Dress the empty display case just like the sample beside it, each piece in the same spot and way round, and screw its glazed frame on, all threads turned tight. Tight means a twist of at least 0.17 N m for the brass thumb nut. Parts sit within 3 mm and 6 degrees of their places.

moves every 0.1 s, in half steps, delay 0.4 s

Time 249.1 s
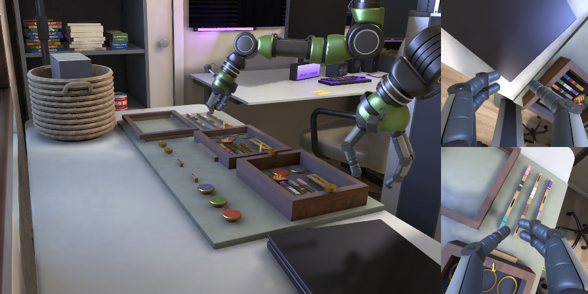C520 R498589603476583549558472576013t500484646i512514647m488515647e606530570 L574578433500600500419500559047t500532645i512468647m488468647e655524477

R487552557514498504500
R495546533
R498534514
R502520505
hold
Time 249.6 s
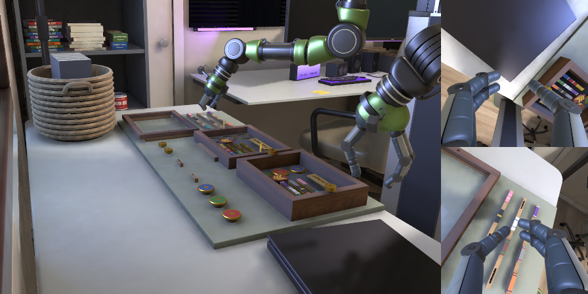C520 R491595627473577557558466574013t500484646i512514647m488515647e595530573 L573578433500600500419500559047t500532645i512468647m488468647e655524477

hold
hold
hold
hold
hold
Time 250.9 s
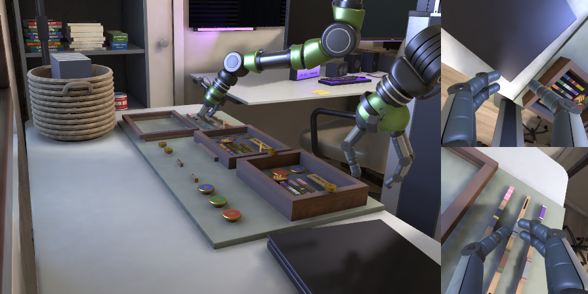C520 R490604630472576559558465573013t500484646i512514647m488515647e591530575 L573578433500600500419500559047t500532645i512468647m488468647e655524477

Rt500505500i500496500m500495500
Rt500506500i500495500m500494500
Rt500506500i500495500m500494500
Rt500506500i500495500m500498500
R502498501t500501500i500495500m500499499
Rt500502499i500499500m500496499
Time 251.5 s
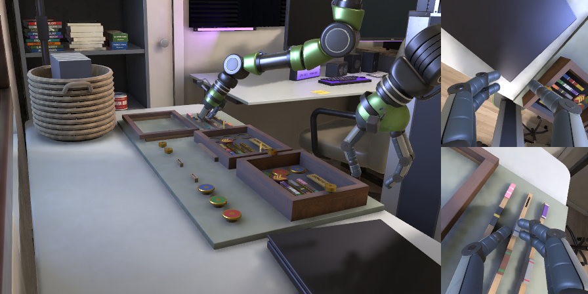C520 R490606630472576559558465573007t500488646i512512647m488512647e591530575 L573578433500600500419500559047t500532645i512468647m488468647e655524477

Rt500505497i500498498m500493497
Rt500505498i500499499
Rm500494498
hold
hold
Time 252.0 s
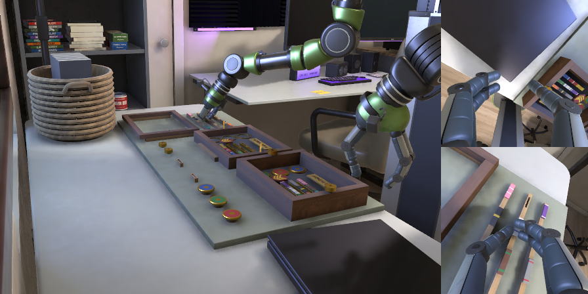C520 R490606630472576559558465573002t500491646i512508647m488511648e591530575 L574578433500600500419500559047t500532645i512468647m488468647e655524477

R503486499
R504470495
R506446485494502500500
R510428472490502498500
R516422446486502496500
R524430421484502496500i500499499
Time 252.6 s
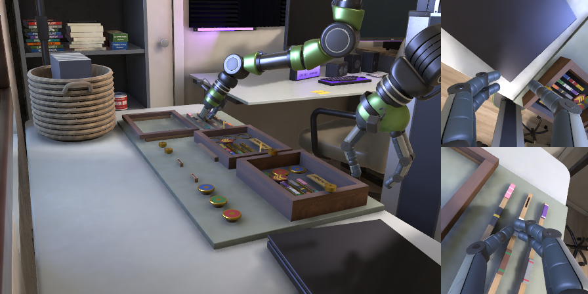C520 R490605630472576559558465573001t500491646i512507646m488511648e591530575 L573578433500600500419500559047t500532645i512468647m488468647e655524477

R530450398483504495500t500504498i500498499m500493497
R533474384484504496500
R534490376486502496500
R535496374486502496500m500493498
R535498374486502496500
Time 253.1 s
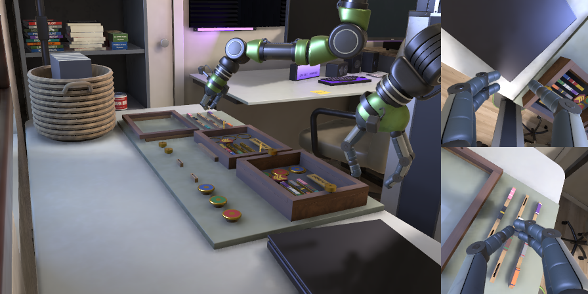C520 R493591619474581553559470575000t500491646i512506646m488511648e599531572 L573578433500600500419500559047t500532645i512468647m488468647e655524477

R535498374486502496500
R535498374486502496500
R535498374486502496500
R536498372486500496500
R536500372486500496500
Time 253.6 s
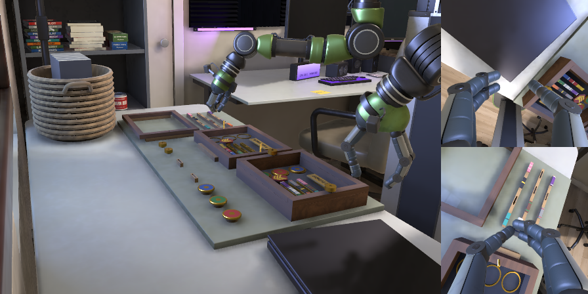C520 R499589596477586546560475576000t500492645i512505645m488511648e607530570 L574578433500600500419500559047t500532645i512468647m488468647e655524477

R533500373486502496500
R534502376486502496500
R532510381484502496500
R529522393483502495500
R523534419484502496500
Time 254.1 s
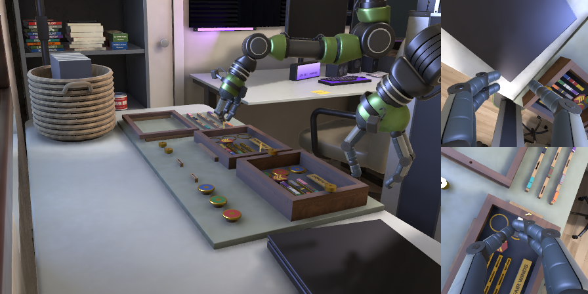C520 R506589568480590538560480578000t500492645i512505645m488511648e613529574 L574578433500600500419500559047t500532645i512468647m488468647e655524477

R517540444486502496500
R510536470
R506530485
R502518494496500498500
hold
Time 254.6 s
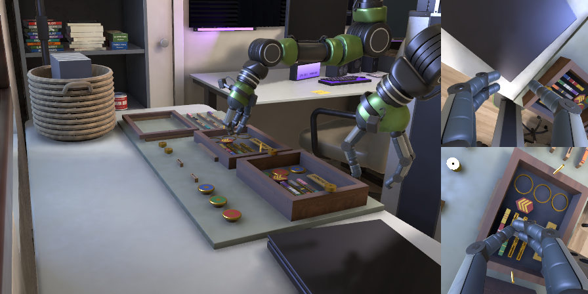C520 R512593544484594529561486578000t500492645i512505645m488511648e611530577 L574578433500600500419500559047t500532645i512468647m488468647e655524477

hold
hold
hold
hold
hold
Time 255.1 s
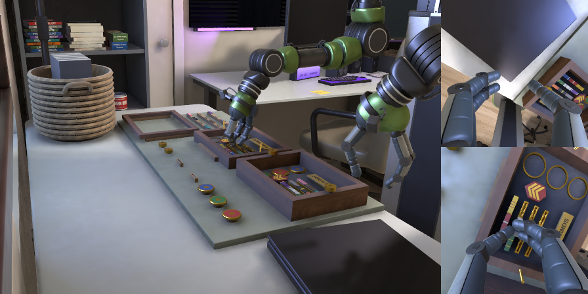C520 R513599540485596525561489579000t500492645i512505645m488511648e610530577 L574578433500600500419500559047t500532645i512468647m488468647e655524477

hold
R504502502504502502500
R504506502
R504510502504502502500
R502510501502502501500t500503499m500492496
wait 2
R502500501
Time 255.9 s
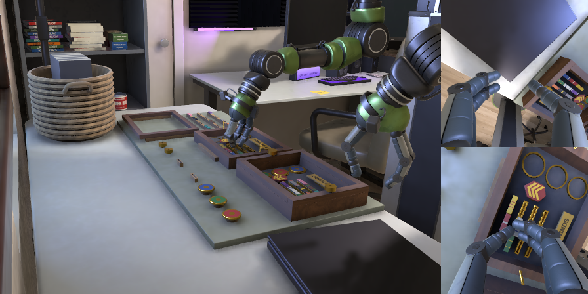C520 R514600540485595527562488578000t500492645i512505645m488511648e609530577 L574578433500600500419500559047t500532645i512468647m488468647e655524477

hold
hold
hold
hold
hold
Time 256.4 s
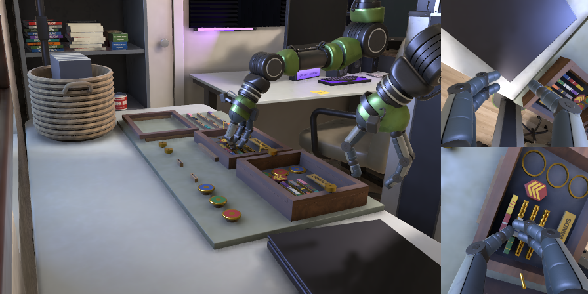C520 R514601540485595527562487577000t500491645i512505645m488511647e609530577 L574578433500600500419500559047t500532645i512468647m488468647e655524477

R504498502t500502499m500496499
Rt500501500m500499500
Rt500498500i500502500m500502500
R504498502t500497500i500504500m500503499
Rt500496499i500505500m500504499
Rt500495500i500506501
Ri500506501m500501500
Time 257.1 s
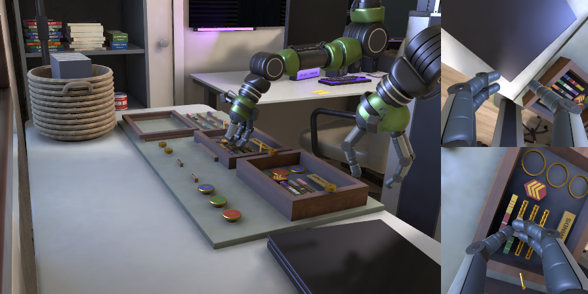C520 R514601540485595527562487577000t500491646i512505645m488512648e609530577 L574578433500600500419500559047t500532645i512468647m488468647e655524477

hold
Ri500503501
hold
hold
hold
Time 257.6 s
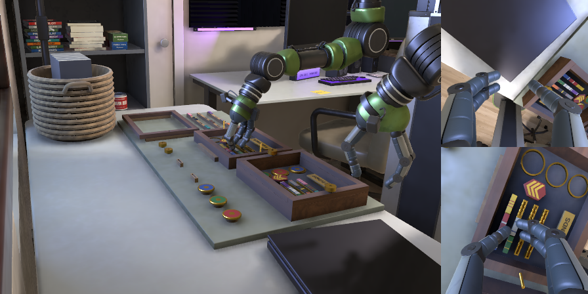C520 R514601540485595527562487577012t500485646i512512646m488515647e609530577 L574578433500600500419500559047t500532645i512468647m488468647e655524477

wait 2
R501484503
R500470506502500501500
R498454521507498503500
R496448540514498504500
R490452572516498504500
R483462599516496504500
R480478622514496504500
R478488632514498504500
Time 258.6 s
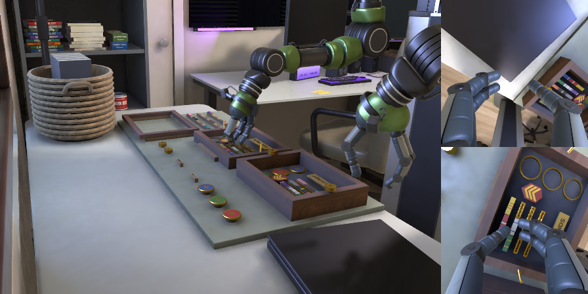C520 R514596542484594529562486577013t500485646i512514647m488515647e611530577 L574578433500600500419500559047t500532645i512468647m488468647e655524477

R476496635512498503500
R476498635511498505500
R476498635511498505500
R478498636511498505500
R478498636512498503500
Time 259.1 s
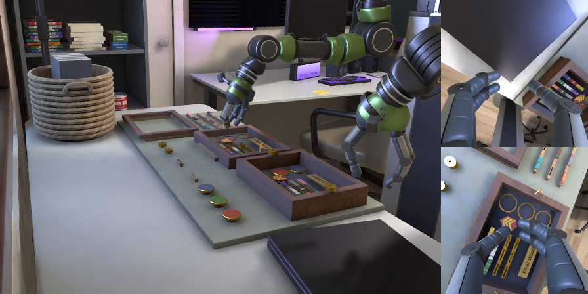C520 R510590562481591537561481577013t500485646i512514647m488515647e615529576 L574578433500600500419500559047t500532645i512468647m488468647e655524477

R478500636512498503500
R476500635512498503500
R476500635512498503500
R478498636512498503500
R478498636511498505500
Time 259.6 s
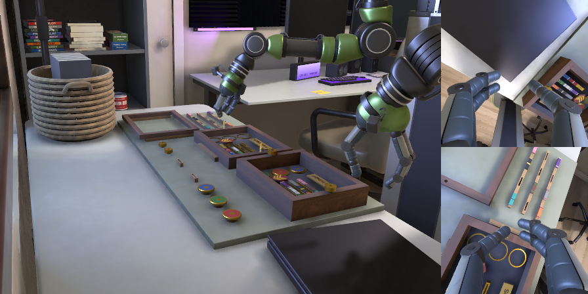C520 R505589590478587544560477577013t500485646i512514647m488515647e613529570 L574578433500600500419500559047t500532645i512468647m488468647e655524477

R478498636511498505500
R477502633512498503500
R479516623514498504500
R481534607514498504500
R488546580514498504500
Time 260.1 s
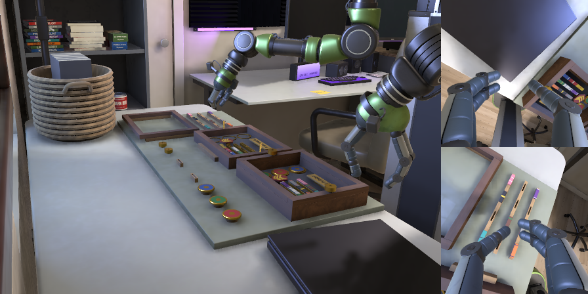C520 R499590619476583550559472576013t500485646i512514647m488515647e602530570 L573578433500600500419500559047t500532645i512468647m488468647e655524477

R495550554512498503500
R498544530
R501534513506500502500
hold
R502508501
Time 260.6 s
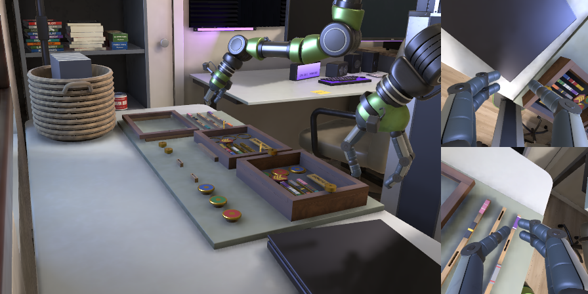C520 R494596645473577557558466574013t500485646i512514647m488515647e589530578 L573578433500600500419500559047t500532645i512468647m488468647e655524477

hold
hold
hold
hold
hold
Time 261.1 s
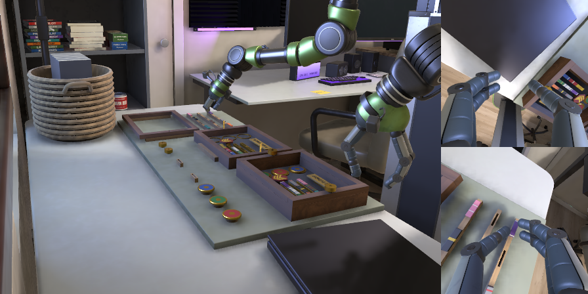C520 R494601648472575560559464573013t500485646i512514647m488515647e588530579 L573578433500600500419500559047t500532645i512468647m488468647e655524477

hold
R503508499
R503518499498500499500
R500524500
R500520500
R502512501
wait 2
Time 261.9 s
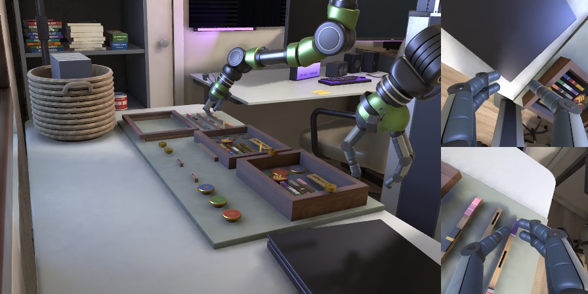C520 R494603648472576559559464573013t500485646i512514647m488515647e588529580 L573578433500600500419500559047t500532645i512468647m488468647e655524477

hold
Rt500505500i500495500m500495500
R503500499
Rt500505500i500495500m500495500
Rt500505500i500495500m500494500
Rt500501500i500495500m500499500
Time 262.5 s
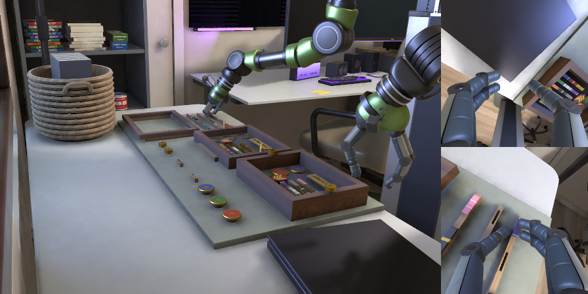C520 R494606648472576559559465573011t500485646i512513647m488514647e586529580 L573578433500600500419500559047t500532645i512468647m488468647e655524477

Rt500502499i500499500m500497499
Rt500505497i500498498m500495497
Rt500505498i500499499m500495498
R502498501i500498499
hold
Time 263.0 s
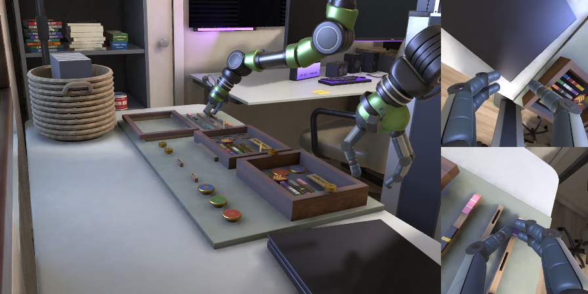C520 R494606647472576559559465573003t500489646i512508647m488511648e587529580 L574578433500600500419500559047t500532645i512468647m488468647e655524477

Rm500495498
Ri500499500m500494498
hold
hold
R503484499
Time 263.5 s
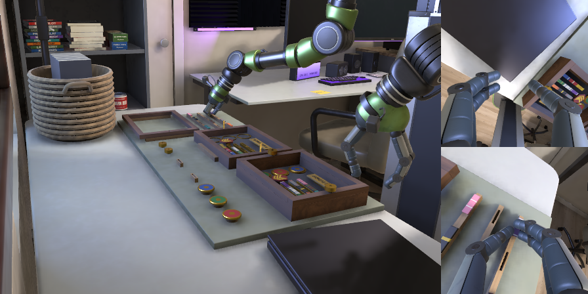C520 R494606647472576559559465573001t500491645i512507646m488511647e587529580 L573578433500600500419500559047t500532645i512468647m488468647e655524477

R502468494497502501500
R505442483492502499500
R508424464488502497500
R514420436484502496500
R519432408484502496500i500499500
R520456385484502496500
R523478371486502496500i500499499
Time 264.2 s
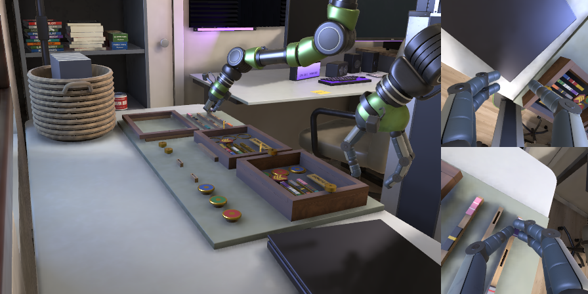C520 R494601646473577558559466573001t500491645i512506646m488511647e588530579 L573578433500600500419500559047t500532645i512468647m488468647e655524477

R524492365486502496500i500499499
R525496363486502496500
R525498363486502496500
R525498363486502496500
R525498363486502496500
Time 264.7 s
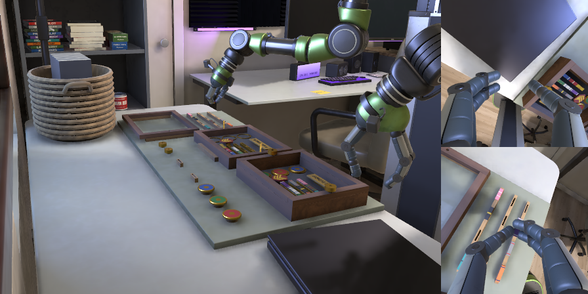C520 R498589624476584549559472576000t500491645i512505646m488511647e600531571 L574578433500600500419500559047t500532645i512468647m488468647e655524477

R524498365486500496500
R524498365486500496500
R524498365486500496500
R525498363486502496500
R524498365486502496500
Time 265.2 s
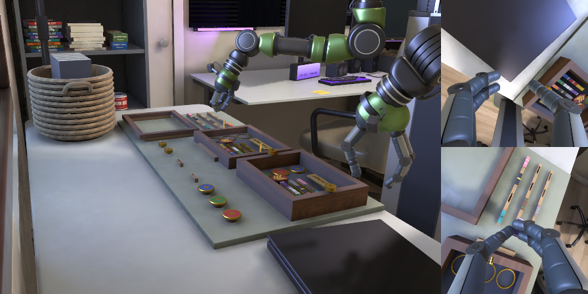C520 R502589595479589542560478577000t500491645i512505645m488511647e610530570 L574578433500600500419500559047t500532645i512468647m488468647e655524477

R524508369486502496500
R521518381484502496500
R518530406484502496500
R513538432486502496500
R507538462488500497500
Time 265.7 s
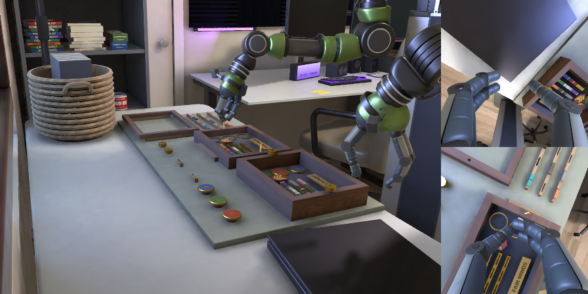C520 R507589566482592534560483578000t500491645i512505645m488511647e613529574 L574578433500600500419500559047t500532645i512468647m488468647e655524477

R503532482
R502520494496500500500
hold
hold
hold
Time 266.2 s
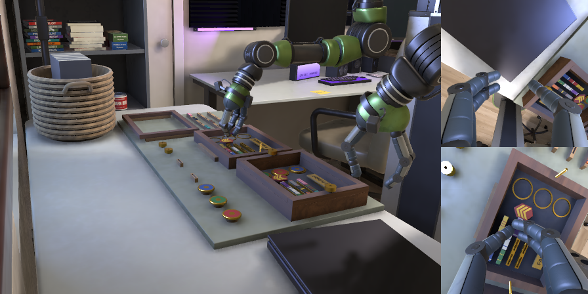C520 R510595549485595526561488579000t500491645i512505645m488511647e611530575 L574578433500600500419500559047t500532645i512468647m488468647e655524477

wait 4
R502504501502500501500
R502510501502498501500
R502512501
R501512503m500493497
hold
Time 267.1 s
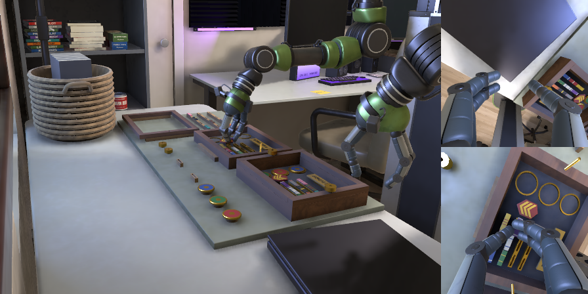C520 R510598548485596524561489579000t500491645i512505645m488511647e610530575 L574578433500600500419500559047t500532645i512468647m488468647e655524477

hold
R502500501
hold
hold
hold
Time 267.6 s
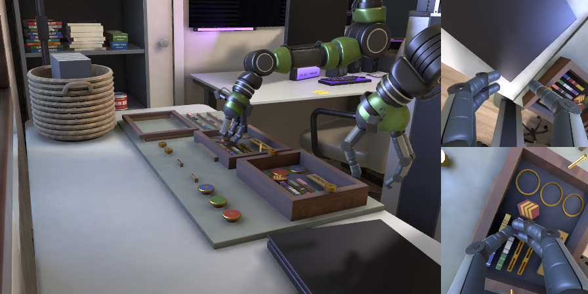C520 R510600549485596525560489579000t500491645i512505645m488511647e610530575 L574578433500600500419500559047t500532645i512468647m488468647e655524477

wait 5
R504498502t500502499m500497499
Rt500499500m500499500
R504496502t500498500i500502500m500501500
Rt500497500i500503500m500503500
Rt500497500i500505500m500504500
Rt500496500i500505500m500504500
Ri500505501m500502500
Ri500505501m500500499
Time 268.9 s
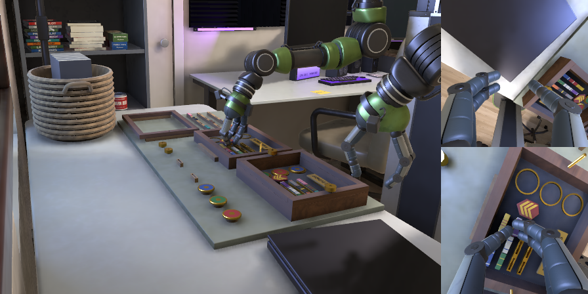C520 R510600549485596525560489579003t500489646i512505645m488512647e610530575 L574578433500600500419500559047t500532645i512468647m488468647e655524477

Ri500504501
hold
hold
hold
hold
